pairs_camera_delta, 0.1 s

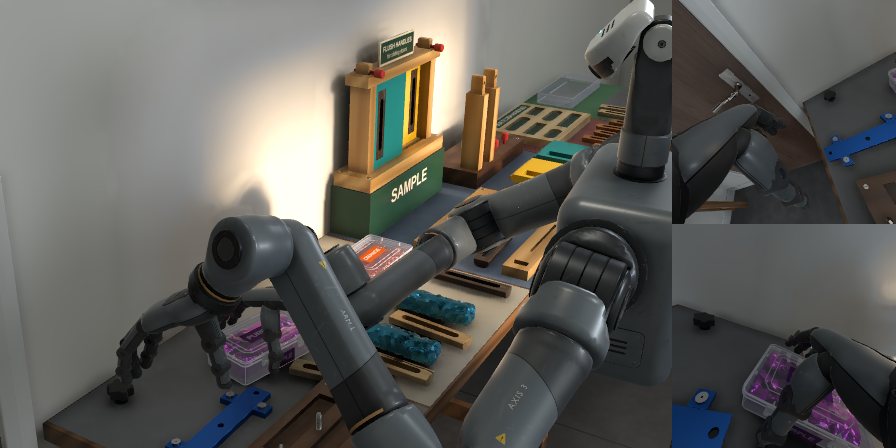R -149 200 1483, -35 90 27, -72 -44 53, 96, tips 17 -22 117, 30 115 118, 6 117 119, -19 116 115. L -194 184 1137, -1 91 40, 95 13 -27, 96, tips 16 11 122, 29 -103 124, 6 -105 125, -18 -105 121. Base. Camera 826, 2 -91 -41

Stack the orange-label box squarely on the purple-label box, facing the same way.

R: position x=+0 y=-3 z=-1 thumb thumb_x=+0 thumb_y=+0 thumb_z=+0 index index_x=+0 index_y=+0 index_z=+0 middle middle_x=+0 middle_y=+0 middle_z=+0 ring ring_x=+0 ring_y=+0 ring_z=+0 | L: position x=+1 y=-1 z=+4 thumb thumb_x=+0 thumb_y=+0 thumb_z=+0 index index_x=+0 index_y=-2 index_z=+0 middle middle_x=+0 middle_y=+0 middle_z=+0 ring ring_x=+0 ring_y=+0 ring_z=+0 | base forward=+0 left=+0 turn_left=+0.0
